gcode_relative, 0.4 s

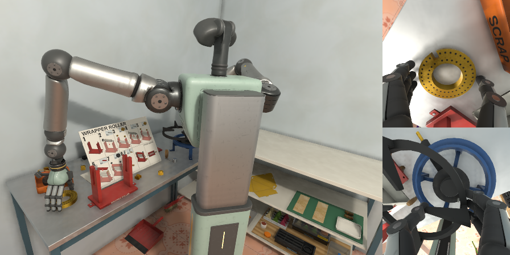R 560 -26 164, -2 16 -99, 14 -98 -16, 73, tips 0 -45 145, 23 41 147, 0 46 147, -23 42 147. L 126 651 20, -1 0 -100, 98 -21 -1, 123, tips 0 71 145, 23 -69 147, 0 -69 147, -23 -69 147. Base. Camera -759 310 655, 92 -23 -33, -23 -97 6

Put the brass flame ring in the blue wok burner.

T1 G91 G1 X0.0 Y0.0 Z0.0 A0.0 B0.0 C0.0 S58.2
T2 G91 G1 X0.0 Y0.0 Z0.0 A0.0 B0.0 C0.0 S92.4
T2 M100 (thumb) 0.0 -12.4 0.2
T2 M100 (index) 0.0 14.1 0.2
T2 M100 (middle) 0.0 15.2 0.2
T2 M100 (ring) 0.0 14.1 0.2
